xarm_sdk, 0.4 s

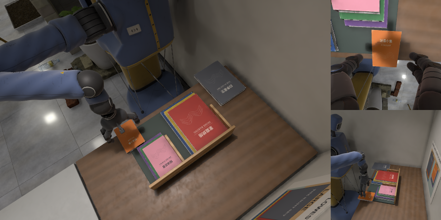R 524 -363 111, 1 1 -100, -1 -100 -1, 123, tips 0 -74 177, 15 71 178, -15 72 178. Base. Camera 959 -301 992, -41 16 -90, 55 83 -10
arm.set_servo_cartesian([523.6, -363.0, 110.6, -179.5, -0.5, -0.4])
arm.set_gripper_position(685)
arm.move_thumb(0.0, -73.5, 176.7)
arm.move_index(15.2, 71.5, 178.0)
arm.move_middle(-15.2, 72.0, 178.0)
base.move(0.0, 0.0, 0.0)

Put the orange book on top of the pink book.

arm.set_servo_cartesian([525.6, -365.5, 51.0, -176.4, -0.6, -0.5])
arm.set_gripper_position(675)
arm.move_thumb(0.0, -73.2, 176.5)
arm.move_index(15.2, 70.5, 178.0)
arm.move_middle(-15.2, 71.0, 178.0)
base.move(0.2, 0.1, 0.0)
